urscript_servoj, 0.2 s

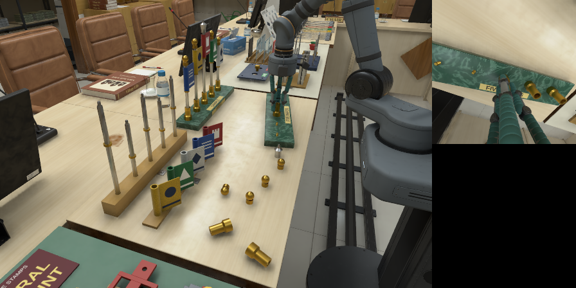R joints 44 -21 16 119 -15 53 -109, 449 -233 61, 0 -1 -100, 95 -31 0, 21. Torso joints 632. Base. Camera 293 849 535, 30 -80 -52, -93 -36 0
servoj([0.7699, -0.3609, 0.2770, 2.0771, -0.2590, 0.9178, -1.8960])
rq_move(214)
set_torso([0.632])
set_base([0.000, 0.000, 0.0000])

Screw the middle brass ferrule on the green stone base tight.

servoj([0.7051, -0.2609, 0.2662, 2.0940, -0.2516, 0.9125, -1.4446])
rq_move(225)
